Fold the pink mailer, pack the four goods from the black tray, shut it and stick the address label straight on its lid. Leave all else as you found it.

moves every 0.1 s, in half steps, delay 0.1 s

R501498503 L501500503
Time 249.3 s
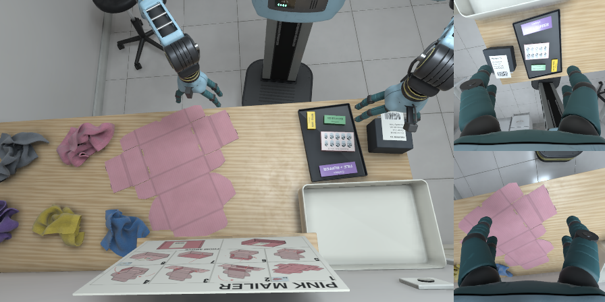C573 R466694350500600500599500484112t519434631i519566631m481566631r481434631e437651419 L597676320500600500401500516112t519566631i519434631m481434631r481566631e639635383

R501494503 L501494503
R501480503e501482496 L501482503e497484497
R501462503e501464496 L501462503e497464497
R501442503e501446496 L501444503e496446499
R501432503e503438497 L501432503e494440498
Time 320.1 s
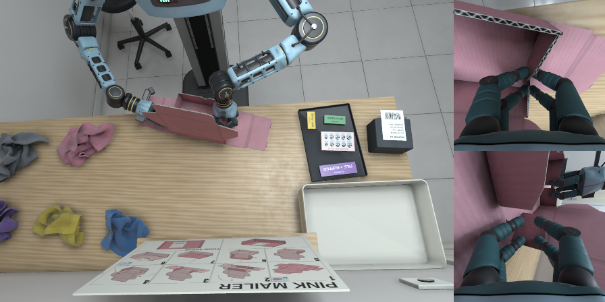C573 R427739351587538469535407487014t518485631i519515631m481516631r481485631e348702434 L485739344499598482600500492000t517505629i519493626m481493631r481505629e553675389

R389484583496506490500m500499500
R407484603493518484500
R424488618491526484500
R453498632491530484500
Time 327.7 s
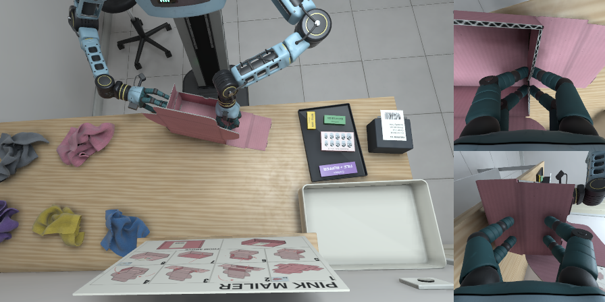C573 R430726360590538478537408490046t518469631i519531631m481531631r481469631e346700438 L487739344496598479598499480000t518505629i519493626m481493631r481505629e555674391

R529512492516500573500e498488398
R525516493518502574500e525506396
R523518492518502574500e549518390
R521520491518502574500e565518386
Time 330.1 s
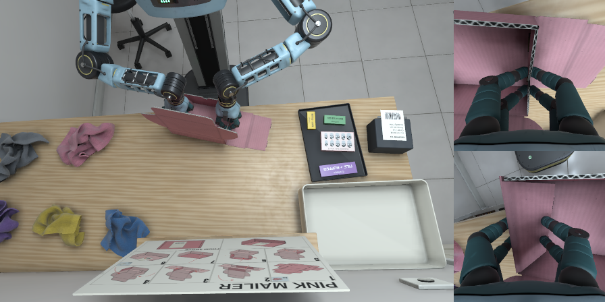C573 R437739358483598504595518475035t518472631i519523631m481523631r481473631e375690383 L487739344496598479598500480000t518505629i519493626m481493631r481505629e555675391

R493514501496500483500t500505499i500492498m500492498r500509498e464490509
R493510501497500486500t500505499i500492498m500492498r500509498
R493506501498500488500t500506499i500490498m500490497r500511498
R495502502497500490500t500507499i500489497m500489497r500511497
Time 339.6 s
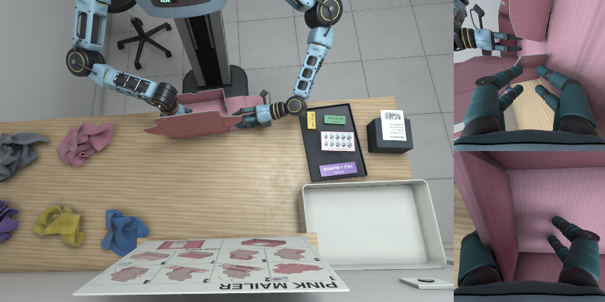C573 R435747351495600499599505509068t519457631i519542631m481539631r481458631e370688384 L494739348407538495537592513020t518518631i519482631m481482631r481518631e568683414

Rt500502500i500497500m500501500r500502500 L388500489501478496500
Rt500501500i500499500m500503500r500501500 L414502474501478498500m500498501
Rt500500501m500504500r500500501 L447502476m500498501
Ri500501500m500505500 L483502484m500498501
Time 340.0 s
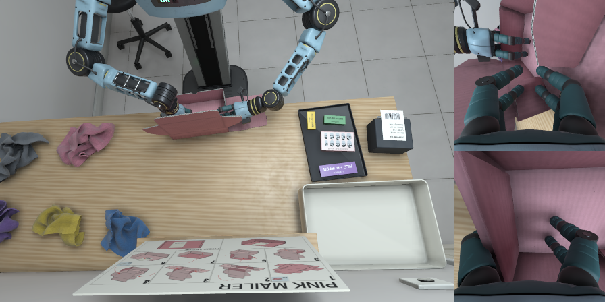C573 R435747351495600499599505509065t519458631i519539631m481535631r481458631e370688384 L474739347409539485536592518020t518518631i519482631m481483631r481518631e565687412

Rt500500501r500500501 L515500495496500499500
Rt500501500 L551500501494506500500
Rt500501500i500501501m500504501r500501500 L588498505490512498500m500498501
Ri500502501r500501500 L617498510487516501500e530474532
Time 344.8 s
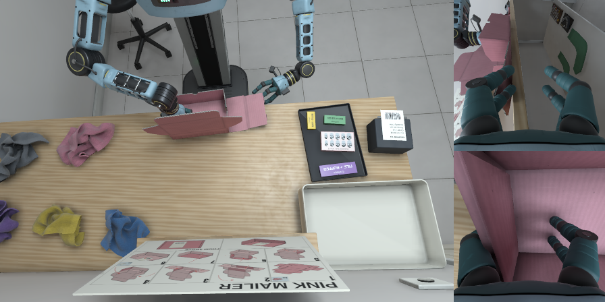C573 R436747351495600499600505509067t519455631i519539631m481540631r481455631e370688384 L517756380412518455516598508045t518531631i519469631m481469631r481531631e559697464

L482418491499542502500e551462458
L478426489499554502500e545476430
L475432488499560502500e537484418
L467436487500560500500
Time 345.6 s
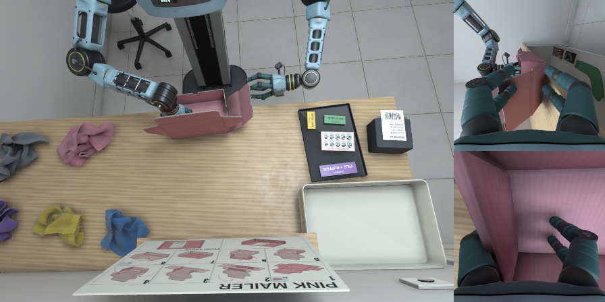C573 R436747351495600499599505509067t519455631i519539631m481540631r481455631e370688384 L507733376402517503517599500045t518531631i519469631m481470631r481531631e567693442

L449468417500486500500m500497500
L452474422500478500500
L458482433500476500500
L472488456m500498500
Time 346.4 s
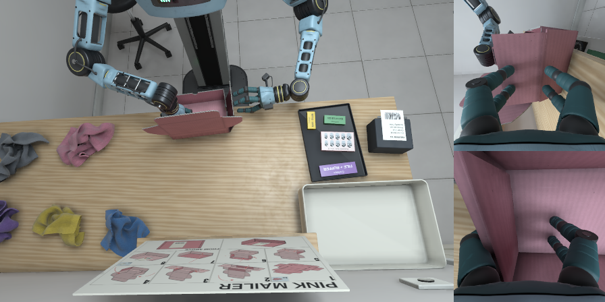C573 R436747351495600499599505509067t519455631i519539631m481540631r481455631e370688384 L497726359402517492517598502045t518531631i519469631m481468631r481531631e563698437

hold
L474496496501500492500m500501500e507492492
L451492493501500481500
L437492492502500462500
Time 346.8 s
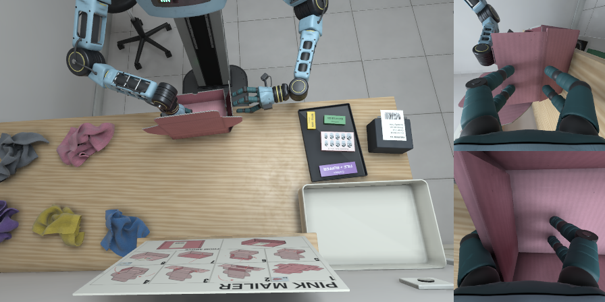C573 R436747351495600499599505509067t519455631i519539631m481540631r481455631e370688384 L494726359403521491521598502045t518531631i519469631m481468631r481531631e564697436

L438498492505500444500
L450504495506500431500
L462510498506500427500m500501500
L471514497506500427500
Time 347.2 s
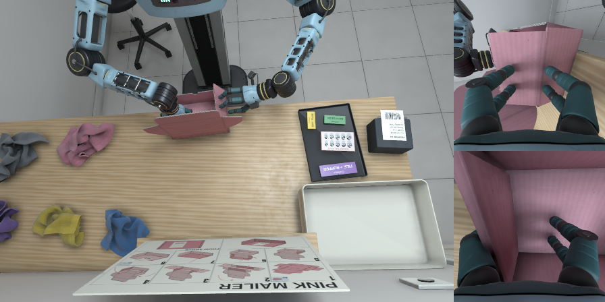C573 R436747351495600499599505509067t519455631i519539631m481540631r481455631e370688384 L485727358415552493552585505046t518531631i519469631m481468631r481531631e568691428

L475518497506500425500
L478520495506500425500
L480520496506500425500
L482520497506500425500m500502500
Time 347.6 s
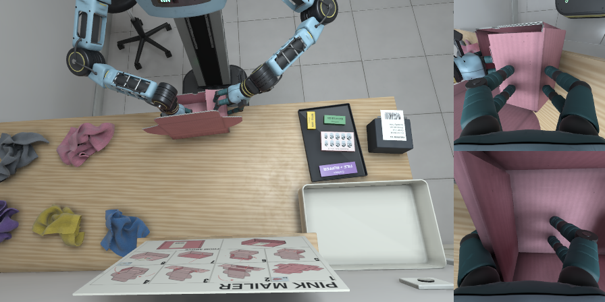C573 R436747351495600499599505509067t519455631i519539631m481540631r481455631e370688384 L482730358439579495579562507046t518531631i519469631m481468631r481531631e567689420

L484518496507498423500
L484516496507498423500
L486516497507500423500
L486518498507500423500
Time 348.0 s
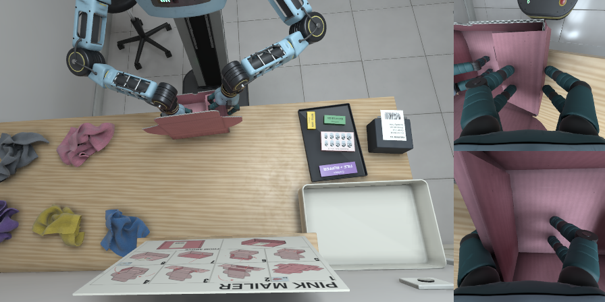C573 R436747351495600499599505509067t519455631i519539631m481540631r481455631e370688384 L480734357481598498598519509046t518531631i519469631m481470631r481531631e553692401

L487520499506500425500i500499501e403482409
L491520501505500433500e412468419
L496516500505502444500m500499501e427464434
L500512500504500463500e450474458
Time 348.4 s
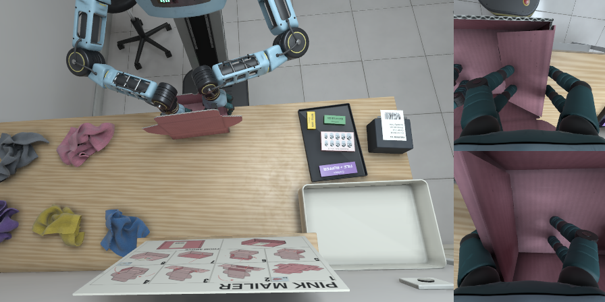C573 R436747351495600499600505509068t519455631i519539631m481540631r481455631e370688384 L479737357519598501598481509046t518531631i519469631m481471631r481531631e538688388

Lm500498501
Lt501499500
Lm500498500
Lm500498500
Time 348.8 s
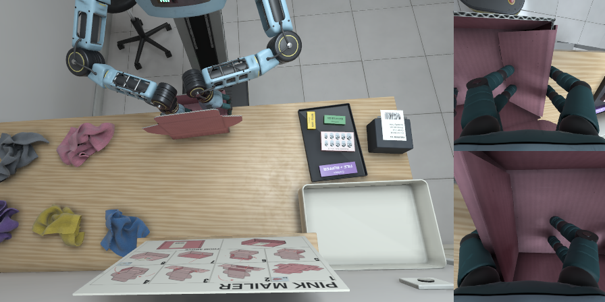C573 R436747351496600499600504509068t519455631i519539631m481540631r481455631e370688384 L480737357527596502596472509046t519531631i519469632m481469631r481531631e535686385

Lm500498500
L502504501501502503500t500495500i500506500m500505500r500495500
L504508501501502507500e514496503
L506512500500500511500t499500500r500495500e524492505
L508514501498500514500i500506500m500506500r500501500e532488506
L508516501498500516500t500494499i500510497m500509498r500491498e533490509
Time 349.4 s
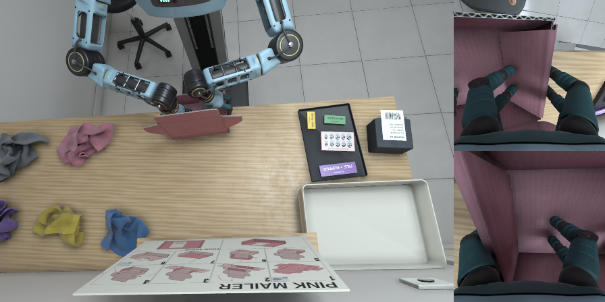C573 R436747351496600499600504509068t519455631i519539631m481540631r481455631e370688384 L480738357524597502597476509042t519529631i519472632m481472631r481529631e538685385

L511514500500500517500
L511514500500500517500t500493499i500508498m500508498r500490498
L511514500500500515500t500495499i500507498m500508498r500492498
L509514499498500514500t500495499i500508499m500508498r500492499
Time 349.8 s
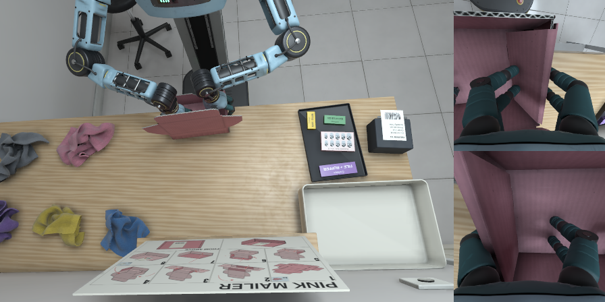C573 R436747351496600499600504509068t519455631i519539631m481540631r481455631e370688384 L481740357515599501598485509031t519524630i519477630m481477630r481524630e543685388

L509510499499500513500t500493499i500510498m500511497r500490498
L508506501500500511500t500493499i500511498m500511497r500489498
L508502501500500511500t500492498i500511497m500511497r500488497
L506502500500500511500t500492498i500511496m500511497r500487496
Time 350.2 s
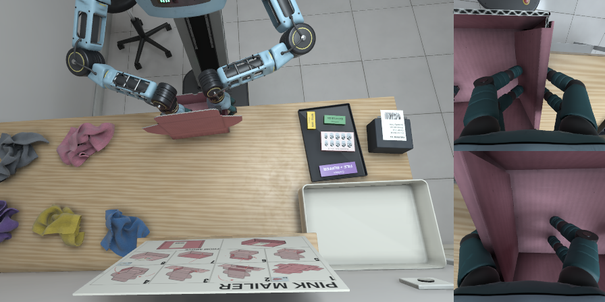C573 R436747351496600499600504509068t519455631i519539631m481540631r481455631e370688384 L482742357509600500599491509021t519520630i519483630m481484629r481520629e546685390

L506502500500500511500t500492498i500512496m500512496r500486496
L508502501499500508500t500492497i500513495m500513495r500486495
L508502501499500508500t500492497i500515494m500515494r500485495
L508502501500500506500t500492497i500517493m500516493
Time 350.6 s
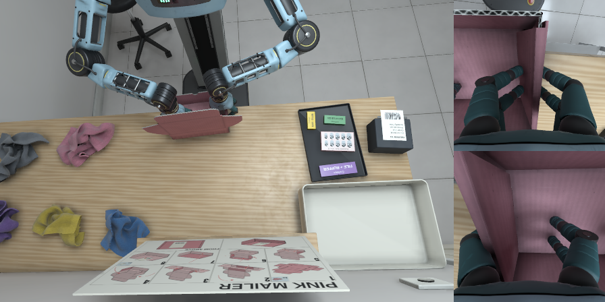C573 R436747351496600499600504509068t519455631i519539631m481540631r481455631e370688384 L483742357503600500600497509017t519517629i519484630m481484630r481517629e550685392

L506502500500500504500t500491497i500518492m500518492r500484494
R499514502 Li500519491m500519491
R497504503 Lt500491497i500520491m500520491r500483493
R490480504
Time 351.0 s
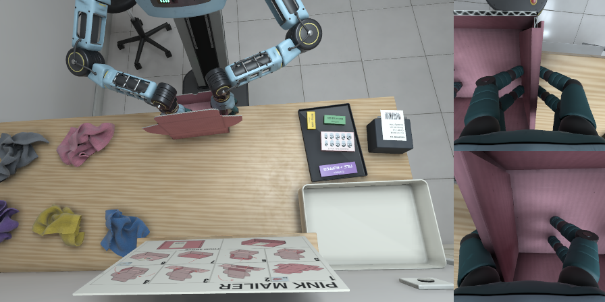C573 R436747351496600499600504509068t519455631i519539631m481540631r481455631e370688384 L483742358500600500600500509013t519515628i519486629m481486629r481514629e551685393

R480444507500500500500 Lt500491496r500483492
R468408509500500496500 Lt500489496i500516493m500516493r500481491
R454388514500500494500i500502500m500502500e444454505 Lt500488496i500517492m500517492r500480491
R443394514500500494500 L499502504t500487495i500518491m500519491r500479490
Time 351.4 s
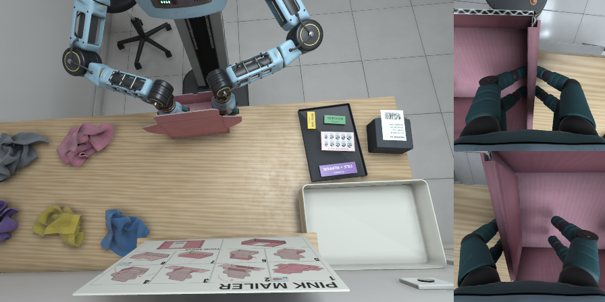C573 R433738351497600499600503509069t519456631i519542631m481541631r481456631e364684385 L484742357500600500600500509004t519512628i519491628m481491627r481511628e551685393

R436414509502500494500 L499508502i500520489m500521489r500478489
R442440505 L499514502t500487494i500521488m500522488r500477488
R459466501 L499520502t500486493i500522487m500523487r500476487
L501522503t500485493i500523487m500523486r500475486
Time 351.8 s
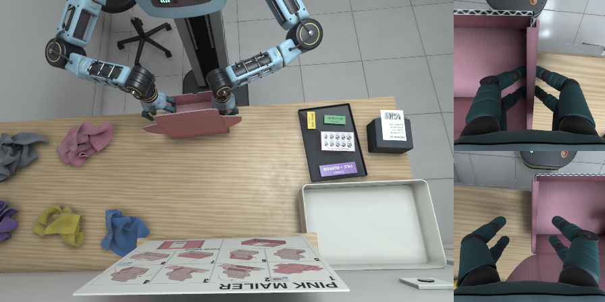C573 R423724353500600499600500509070t519456631i519543631m481542631r481456631e355678388 L484742357500600499600500509003t519511628i519492628m481491628r481511628e551685393

Lt500484492i500525484m500525484r500474484
hold
Lt500483492i500526483m500526483r500472483
Lt500483491i500527482m500527482r500471482
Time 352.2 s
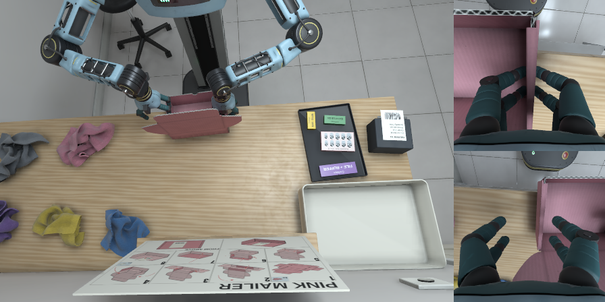C573 R421723353500600500600500509070t519456631i519543631m481543631r481456631e355678388 L484742357500600499600500509003t519511628i519492628m481492628r481511628e551685393

Lt500482490i500528481m500528481r500471481
Lt500481490i500529480m500529480r500470480
Li500530479m500530479r500469479
R498500499 Lt500480489i500530478m500531478r500468478
Li500531477m500531477r500467477
Lt500479488i500532476m500532476r500467476
Lt500478487i500533475m500533475r500466475
hold
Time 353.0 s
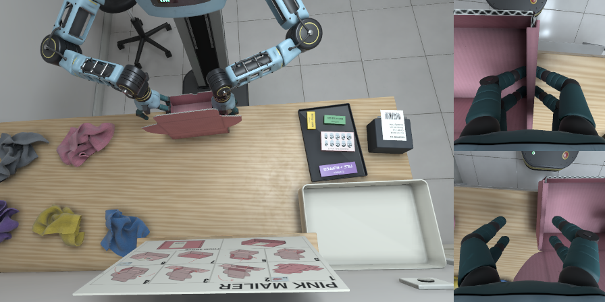C573 R421723353500600500600500509070t519456631i519543631m481543631r481456631e354678388 L484742357500600499600500509002t519511627i519492627m481492627r481510628e551685393

Lt500477486i500534473m500534473r500464473
hold
Rt500506500i500495500m500494500r500506500
R498500499t500512500i500489500m500488500r500512500 L501514503
R498500495500502500500t500512500i500489500m500488500r500512500 L501508498
R497502481t500503500i500497500m500498500r500503500 L501504481502502501500
R499502465500504500500t500509498i500485497m500485497r500515497 L503500460
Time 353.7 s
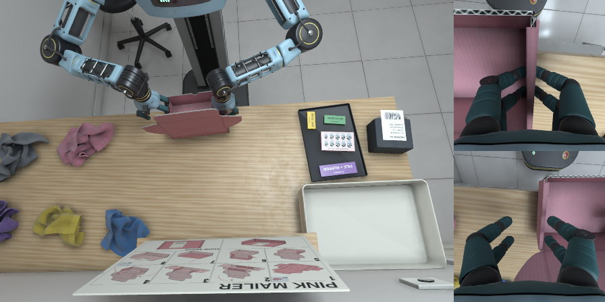C573 R421724352500600500600500508050t519468631i519534631m481533631r481467631e354678388 L484742357500600500600500509002t519511627i519492627m481492627r481510628e551685393

R500500446500504500500t500503500i500495500m500496500r500504500 L504500437500504500500
R501500434498506499500t500511498i500484497m500484497r500516497 L504500422500504500500
R503498428t500500501i500500501m500501501r500500501 L503500417500504500500
R504500426498506499500i500503501m500503501r500497501 L504500415500504500500
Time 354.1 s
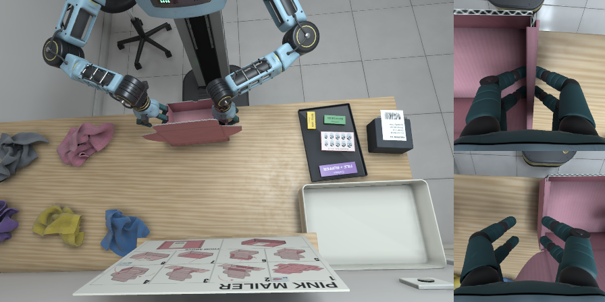C573 R421724342500600500600500505032t519475630i519523630m481522629r481477630e358677385 L484742345500600500600500507002t519511627i519492627m481492628r481510628e547684389

R503498428i500506501 L503500417500504500500
R504500432499504502500 L504500422500504500500
R502500441497504501500 L504500432499504502500
R502500451497504501500 L503500443
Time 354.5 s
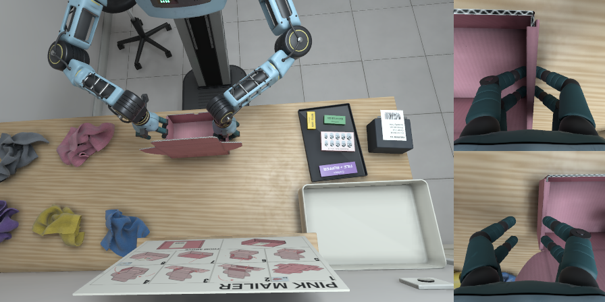C573 R421724331500600501600500503041t519472631i519528631m481528631r481471631e363676381 L485742333500600501600500505002t519511627i519492627m481492627r481510628e542682386

R501500470m500501500 L502500464
R502498486 L501500481498502499500
hold
L500500500
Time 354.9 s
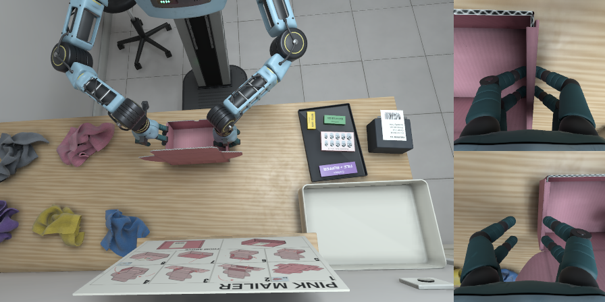C573 R421724326500600500600500502041t519471631i519529631m481529631r481471631e367675379 L485742327500600500600500503002t519511627i519492627m481492628r481510628e538681383

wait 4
R499500504 L500500504
hold
hold
hold
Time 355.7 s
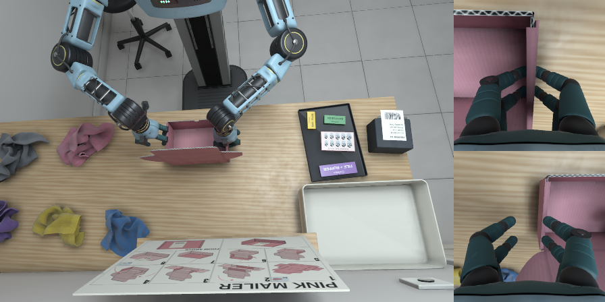C573 R421724326500600500600500502041t519471631i519529631m481529631r481471631e366675379 L485742327500600499600500503002t519511627i519492627m481492628r481510628e538681383

B501501500
B505507500
R501500503 B514518500
B524531500
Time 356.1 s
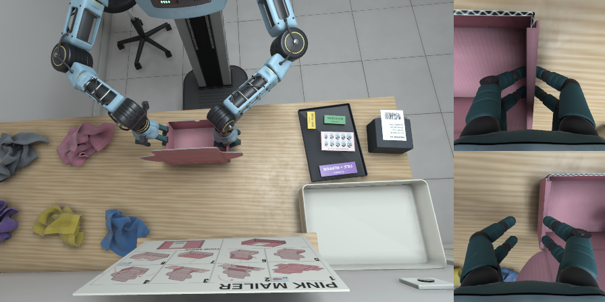C573 R422724325500600499600500502041t519471631i519529631m481529631r481471631e367675379 L486742327501600499600499503002t519511627i519492627m481492628r481510628e539681382

B531540499
B535545499
R504498501 B534543500
B529537500
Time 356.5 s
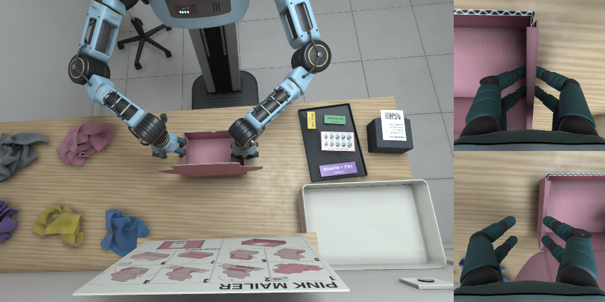C573 R442724311499600500600501502041t519471631i519529631m481529631r481471631e387675364 L506742311500600500600500503002t519511627i519492627m481492628r481510628e558681367

B520526500
B510514499
hold
hold
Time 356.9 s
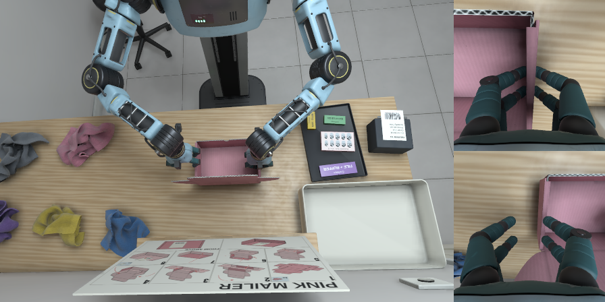C573 R449724306499600500600501502041t519471631i519529631m481529631r481471631e394676359 L513742306500600499600500503002t519511627i519492627m481492627r481510628e566681362

hold
hold
hold
hold
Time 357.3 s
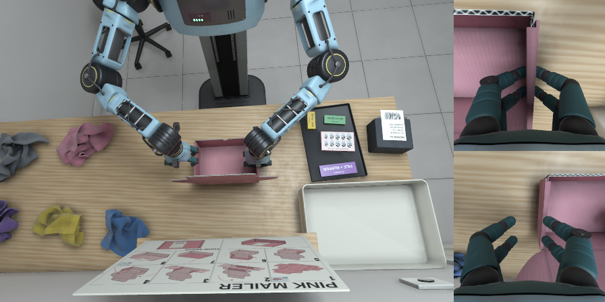C573 R449724306500600500600500502041t519471631i519529631m481529631r481471631e394675359 L512742307500600500600500502002t519511627i519492627m481492628r481510628e565681362

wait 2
L499498502t500485493i500523486m500523486r500476486
Lt500497499i500504498m500504498r500496498
Lt500502500i500498500m500498500r500502500
Lt500504500i500496500m500496500r500504500
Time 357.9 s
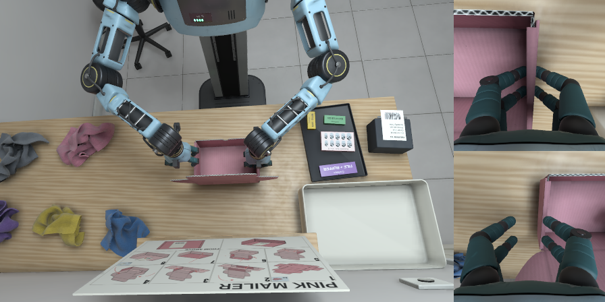C573 R449724306500600500600500502041t519471631i519529631m481529631r481471631e394675359 L512742307500600500600500502004t519511628i519491628m481491628r481511628e565681362

Lt500508501i500490501m500490501r500508501
Lt500516502i500482502m500482502r500516502
Lt500513502
Lt500509502i500489502m500489502r500510502
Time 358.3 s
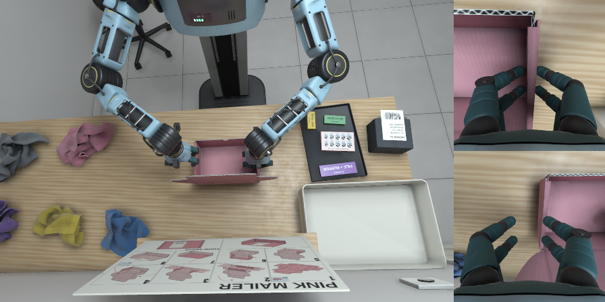C573 R449724306500600500600500502041t519471631i519529631m481529631r481471631e394676359 L512742307500600500600500503027t519523629i519479629m481479629r481521629e565681362

hold
Li500498501r500502501
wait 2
Li500499500
hold
L501496503
L501486503
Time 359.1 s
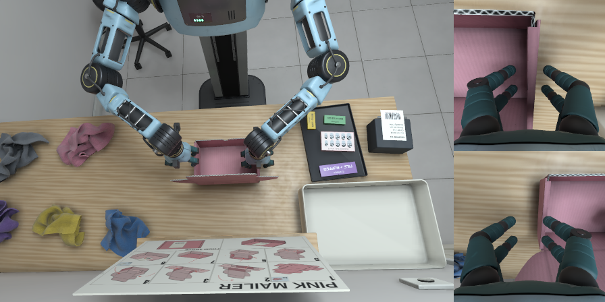C573 R449724306500600500600500502041t519471631i519529631m481529631r481471631e394676359 L512742307500600500600500503042t519529631i519471631m481472631r481529631e565681362

L501470503
L499444504
L502426505500502500500
L508416507
